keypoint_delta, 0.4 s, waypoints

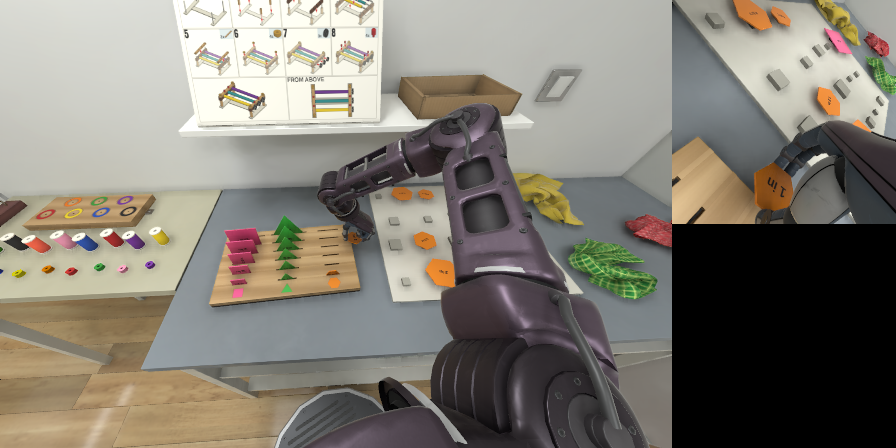R 54 502 416, -17 98 -6, 96 18 20, 38, tips 13 14 104, 20 64 105, 5 65 105, -9 35 49, -18 34 45. Base. Head -28 47. Camera 555, 0 73 68, 100 0 0

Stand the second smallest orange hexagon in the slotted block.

R495513480508501512482497496t500506499i499497499m500496500r500499501l501500501 B500500500 E495501
